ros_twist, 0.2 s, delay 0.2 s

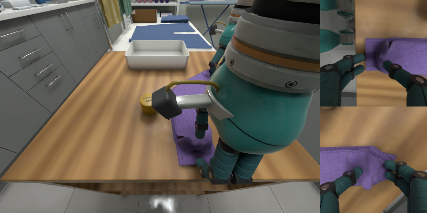R 552 -215 21, -1 1 -100, 59 -81 -1, 40, tips 0 -29 145, 12 28 146, -12 28 147. L 259 -78 46, 1 -1 -100, 100 3 1, 33, tips 0 26 146, 12 -24 147, -12 -25 147. Base. Head 0 48. Camera 187 0 230, 67 0 -74, 0 -100 0

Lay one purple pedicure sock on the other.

right_twist: {linear: {x: 0.000, y: 0.001, z: -0.014}, angular: {x: 0.00, y: 0.00, z: 0.00}}
right_gripper: {position: 0.041}
right_thumb: {thumb_x: 0.000, thumb_y: 0.000, thumb_z: 0.000}
right_index: {index_x: 0.000, index_y: 0.000, index_z: 0.000}
right_middle: {middle_x: 0.000, middle_y: 0.000, middle_z: 0.000}
left_twist: {linear: {x: 0.000, y: 0.000, z: 0.000}, angular: {x: 0.00, y: 0.00, z: 0.00}}
left_gripper: {position: 0.034}
left_thumb: {thumb_x: 0.000, thumb_y: 0.000, thumb_z: 0.000}
left_index: {index_x: 0.000, index_y: 0.000, index_z: 0.000}
left_middle: {middle_x: 0.000, middle_y: 0.000, middle_z: 0.000}
cmd_vel: {linear: {x: 0.000, y: 0.000}, angular: {z: 0.00}}
head: {pan: 0.00, tilt: 0.00}
